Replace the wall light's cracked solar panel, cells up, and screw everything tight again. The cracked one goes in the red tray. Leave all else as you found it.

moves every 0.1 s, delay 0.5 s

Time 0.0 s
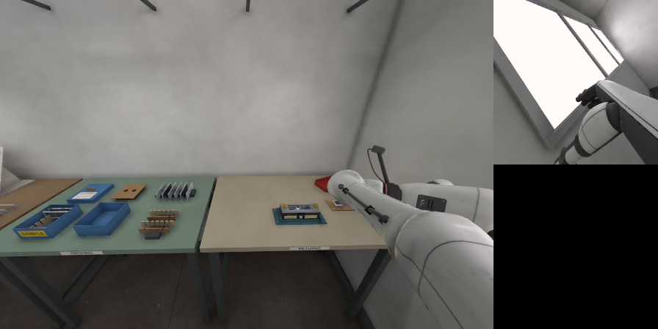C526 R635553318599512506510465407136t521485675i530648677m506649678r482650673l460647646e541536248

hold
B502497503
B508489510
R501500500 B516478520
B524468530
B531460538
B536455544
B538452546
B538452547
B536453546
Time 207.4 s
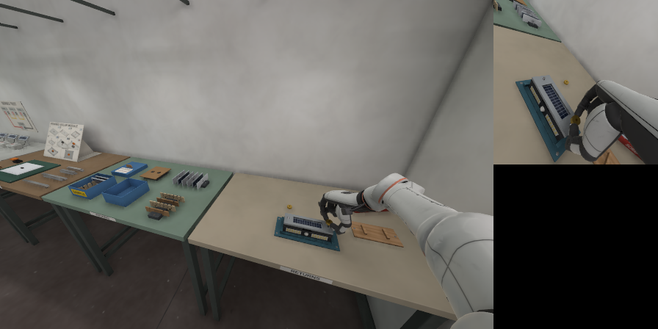C526 R580623370500600504478496598009t525545654i525586657m509564589r486561580l469560572e541536250

R500504499
R500504499
R500503499
hold
R500499499
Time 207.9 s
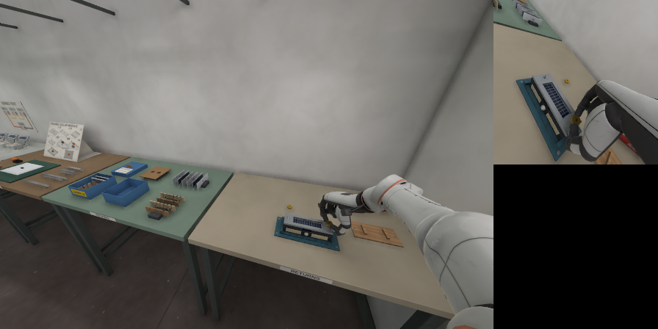C526 R580625370500600504478496598009t525545654i525586657m509564589r486561580l469560572e541536251

hold
hold
hold
hold
hold
R500500499500508500500
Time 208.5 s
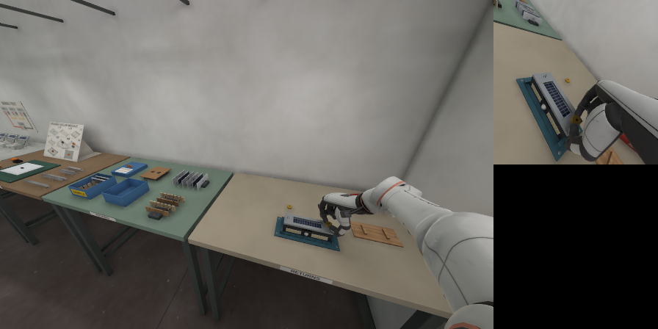C526 R580625370500600504478496598008t525545654i525586657m509564589r486561580l469560572e541536251

R500500499500516500500
R500500498500519500500
R500500498500520500500
R500500499501519499500
R500500499501520499500
R500500499500520499500
R499500499500519499500
R499500499500519499500
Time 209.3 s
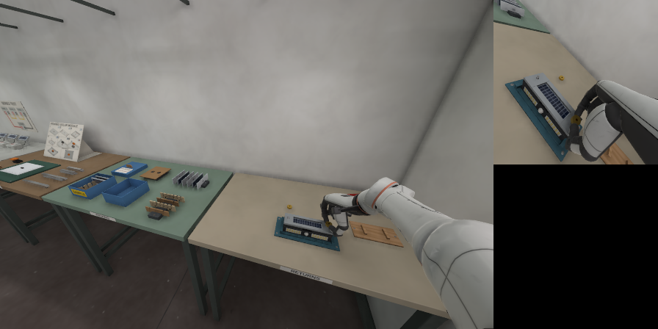C526 R580626369500600503505497600008t524545654i525586657m509564589r486561580l469560572e539537246

R500500499500519499500
R500500499499519499500
R499500499499522499500
R499500499499524500500
R500500499500525500500
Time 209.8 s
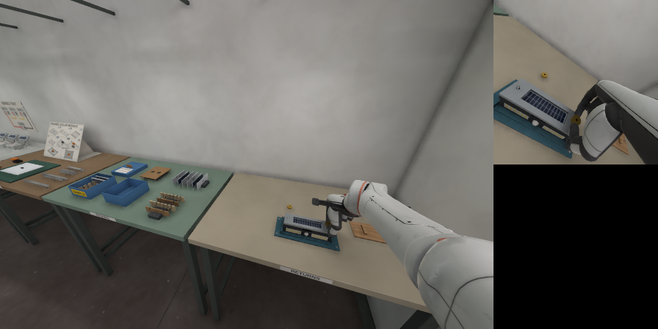C526 R580626369502600504538496593008t524545654i525586657m509564589r486561580l469560572e538537241

R500500499499531499500
R499500499499538499500
R499500500499543499500
R499500500498544499500
R499500500498544500500
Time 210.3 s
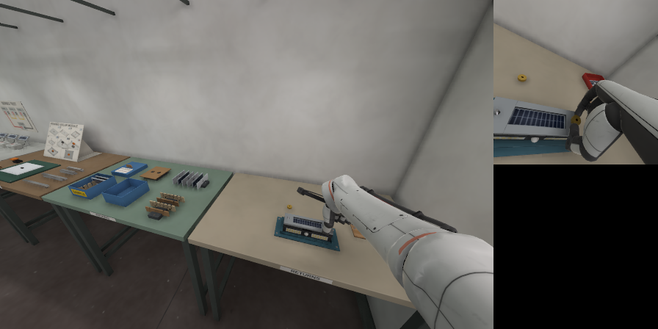C526 R580626369503600503572496569008t524545654i525586657m509564589r486561580l469560572e540537243

R499500500498543500500
R499501500498544501500
R499501500498545501500
R499501500498533501500t500502499i500498499
R499501500499515501500t501500500i500501500
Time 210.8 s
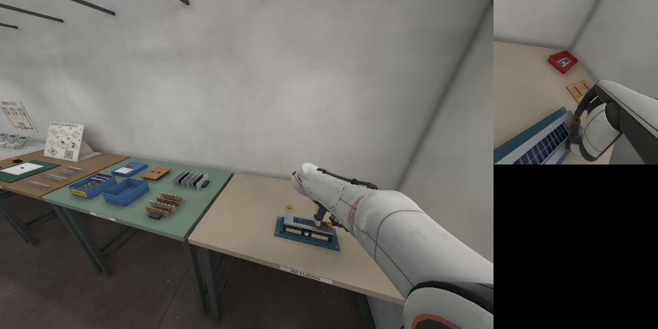C526 R580625368505600501600495502008t524545655i525586657m509564589r486561580l469560572e542537265

Rt500499500
Rt501498500i500501500
Rt500497500i500502500
Rt500496500i500503500
Ri499504499
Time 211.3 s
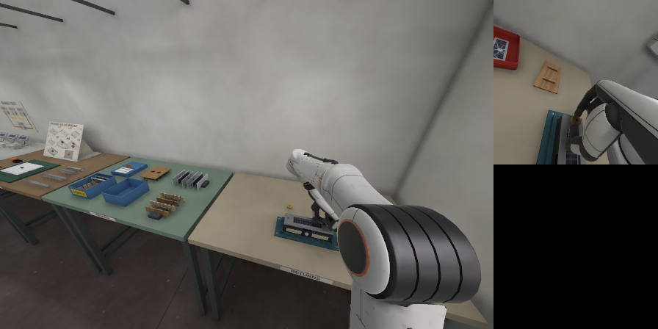C526 R580625368504600497577495436009t524545654i525586657m509564589r486561580l469560572e543544287

Rt500499500i499504499m500499505r500498503l501498503
Rm500499508r500496505l501497504
Ri500501500m500499508r500497509l501497508
Rm500500509r500500506l500499505
Rm500499508r500500504l500499504
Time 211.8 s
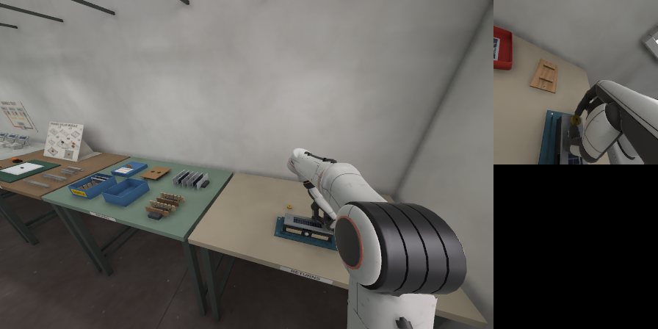C526 R579625368503600497577496436014t524541655i525589657m509564589r486561580l469560572e544544287

Rm500499507r500500503l500500502
Rm500500503r500500503l501500502
Rm500500502r500500503l501500502
Rr500500503l501500503
hold
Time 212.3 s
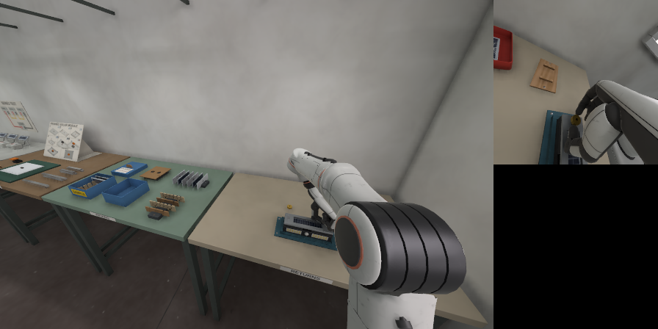C526 R579625368503600497577496436016t524540655i524593656m509562600r486558588l469556580e544544287

R501499499r500499502l500500502
hold
hold
R500499499500498500500
R501499499500492500500
R501498499500483500500
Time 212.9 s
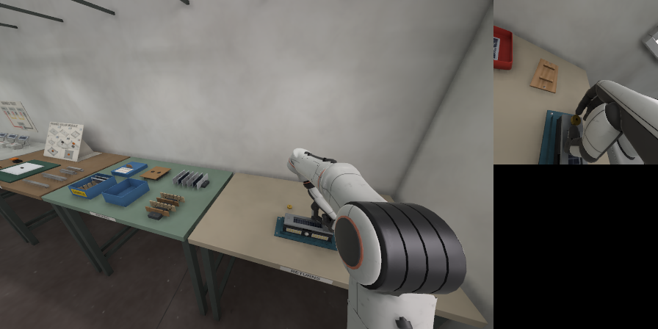C526 R580625368503600497577496436015t524540655i524593656m509562606r486557594l470556585e544544287

R501497499500470500500
R501498499500458500500
R500498498501453500500
R500498498502451500500
R501498499502452500500
R501499499501454500500
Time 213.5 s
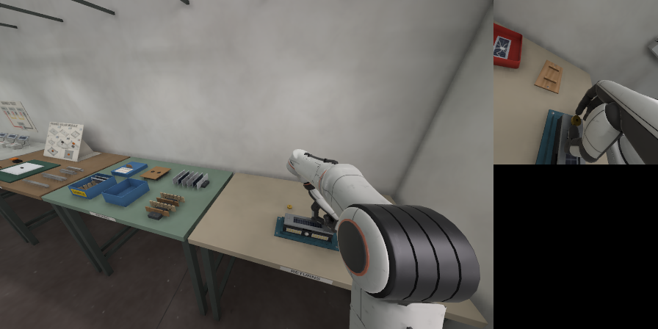C526 R580625368503600497588496452015t524540655i524593656m509562606r486557594l470556585e543541279

R500499499502460500500
R500498499502467501500
R500498499502471501500
R501499500502474500500
R501499500502478500500
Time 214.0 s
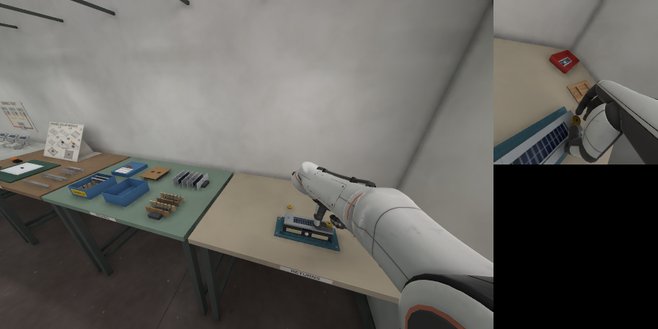C526 R581626369505600499589496545015t524540655i524593656m509562606r486557594l470556585e542536251

R501499499501480501500
R501498500501482501500
R501499500501482501500
R501499500501481501500
R501499500501481501500
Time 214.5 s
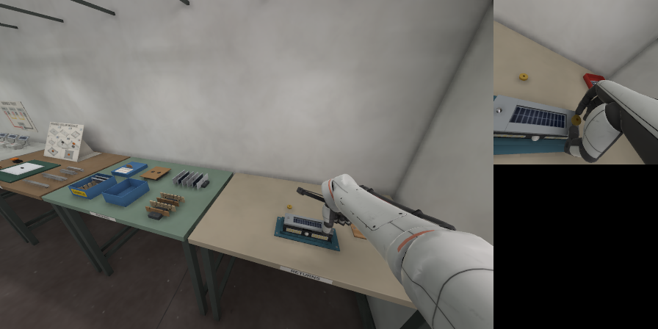C526 R580626369504600502553496585015t524540655i524593656m509562606r486557594l470556585e539537241

R501499500501481501500
R500500500500480501500
R500499501500481501500
R500499501500479501500
R500499500501475501500
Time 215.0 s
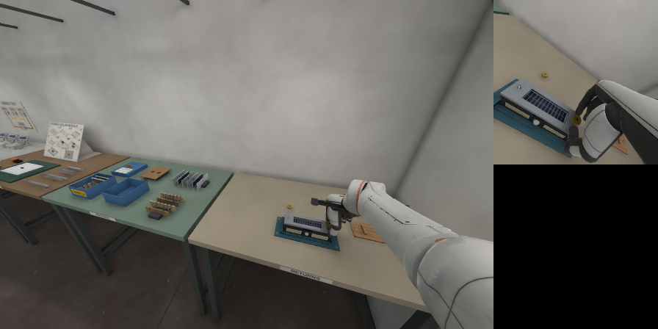C526 R580625369502600503524496597015t524540655i524593656m509562606r486557594l470556585e538537242

R500500500501472501500
R501500501500469501500
R500500501499465501500
R500500500499460501500
R500500500499456501500
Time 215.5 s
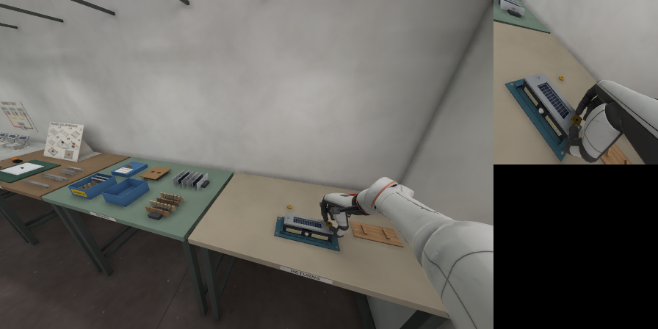C526 R580625369501600504485496599015t524540655i524593656m509562606r486557594l470556585e541536250

R500500500499453502500
R499501500498453502500
R499501500498453501500
R499500500498467501500
R499500500497487501500
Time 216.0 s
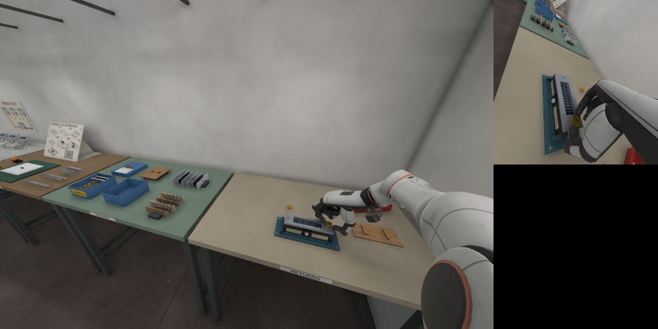C526 R580625370499600505426496567015t524540655i524593656m509562606r486557594l470556585e554539269

hold
hold
R500499500
hold
hold
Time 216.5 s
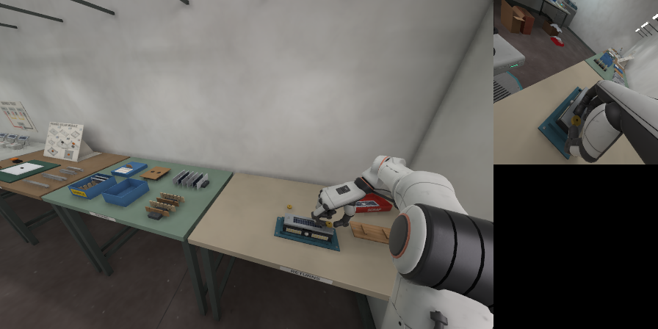C526 R579625370496600503400495501015t524540655i524593656m509562606r486557594l470556585e563547287

hold
Rt500505500i500495500
hold
Ri501495500
Rt500499500i501495500
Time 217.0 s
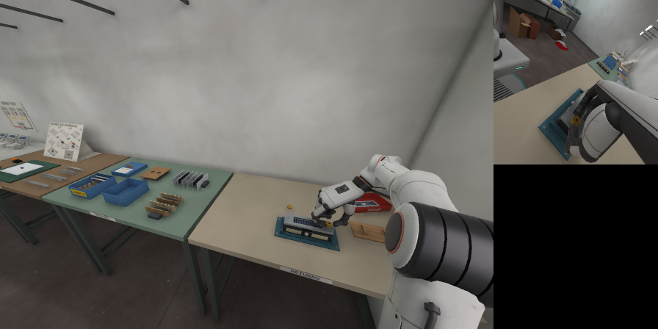C526 R579625370495600500400495501015t524541655i524593656m509562606r486557594l470556585e564547288

Rt500498500i500499500
Rt500500499i500498499m500500498r500501498l501500498
Rt500504498i500496497m500499495r500500496l501500496
Ri501495497r500500496
R500499499500504500500t501506499i501494498m500500495r500500496l501501496
R500498499500511500500m500500495r500500496l501501496
R501498499501523500500r500500496
R501499498501538499500i501494498m500500496r499501496l500501497
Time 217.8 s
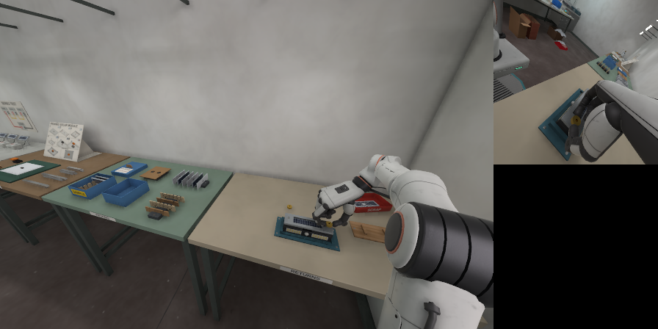C526 R579625370495600500400495501010t524543654i525587657m509562605r486557593l470556584e564547288

R501499498501547499500t501505498m500500496r499501496l500501497
R501499498501549500500m500500496r500501496l500501497
R501499498502546500500m500500496r500501496l500501497
R501498498502542499500
R500499498502538498500m500502498r499502498l500501498
